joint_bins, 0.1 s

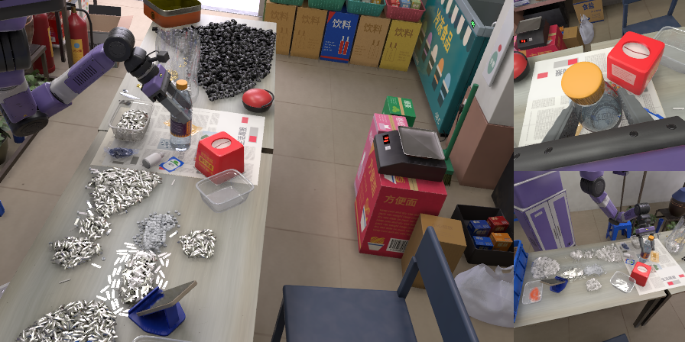R joints -77 34 78 136 128 90 4, 764 -39 126, 52 -44 -73, -65 -76 0, 61. Torso joints 350. Camera 33 -1095 940, 55 56 -62, 76 -64 11

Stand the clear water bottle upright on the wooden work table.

135 134 120 130 123 130 121 131 128
